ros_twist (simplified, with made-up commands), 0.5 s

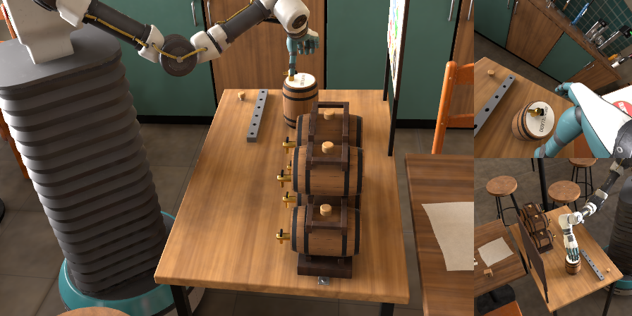R 607 -290 211, 0 0 -100, 73 68 0, 96, tips 15 -21 118, 21 115 119, 4 116 120, -12 117 116, -28 113 96. Base. Camera -124 -1453 918, 31 73 -60, 88 -46 -10

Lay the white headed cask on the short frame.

twist: {linear: {x: 0.000, y: 0.002, z: -0.029}, angular: {x: -0.01, y: 0.00, z: 0.02}}
gripper: {position: 0.096}
thumb: {thumb_x: 0.000, thumb_y: 0.000, thumb_z: 0.000}
index: {index_x: 0.000, index_y: 0.000, index_z: 0.000}
middle: {middle_x: 0.000, middle_y: 0.000, middle_z: 0.000}
ring: {ring_x: 0.000, ring_y: 0.000, ring_z: 0.000}
little: {little_x: 0.000, little_y: 0.000, little_z: 0.000}
cmd_vel: {linear: {x: 0.000, y: 0.000}, angular: {z: 0.000}}
